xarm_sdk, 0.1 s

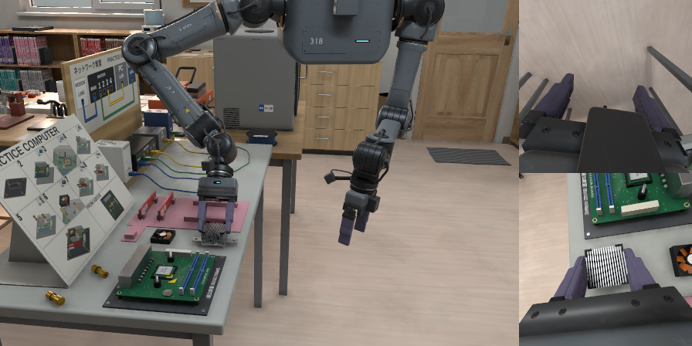R 415 -374 825, 65 -12 -75, -18 -98 0, 56. L 389 -17 779, 1 -12 -99, 77 -63 9, 94. Base. Camera 1406 -369 1360, -92 10 -37, 10 99 1
right.set_servo_cartesian([415.1, -374.0, 824.7, 179.8, -41.5, -10.1])
right.set_gripper_position(505)
left.set_servo_cartesian([389.5, -17.0, 779.0, 175.0, 5.1, 50.0])
left.set_gripper_position(850)
base.move(0.0, 0.0, 0.0)

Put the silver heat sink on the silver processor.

right.set_servo_cartesian([419.8, -376.6, 846.8, 179.2, -42.5, -12.0])
right.set_gripper_position(414)
left.set_servo_cartesian([389.5, -17.2, 779.1, 175.0, 5.1, 50.0])
